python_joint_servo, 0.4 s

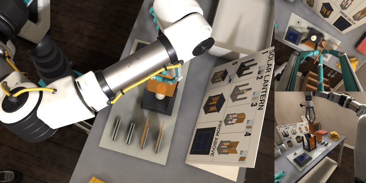R joints 121 27 -94 77 -72 103 -47, 573 -71 301, 1 -3 -100, 13 -99 3, 0, tips 0 -7 199, 4 3 198, -4 3 199. Torso joints 274. Camera 644 -431 1027, -15 36 -92, 91 40 1
arm.servo_j([2.107, 0.476, -1.639, 1.338, -1.250, 1.802, -0.821])
arm.gripper.move(0.000)
arm.move_thumb(0.000, -0.007, 0.199)
arm.move_index(0.004, 0.003, 0.198)
arm.move_middle(-0.004, 0.003, 0.199)
torso.move(0.274)

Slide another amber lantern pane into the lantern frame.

arm.servo_j([2.097, 0.482, -1.641, 1.352, -1.256, 1.791, -0.815])
arm.gripper.move(0.022)
arm.move_thumb(0.000, 0.011, 0.191)
arm.move_index(-0.017, -0.010, 0.188)
arm.move_middle(0.018, -0.010, 0.188)
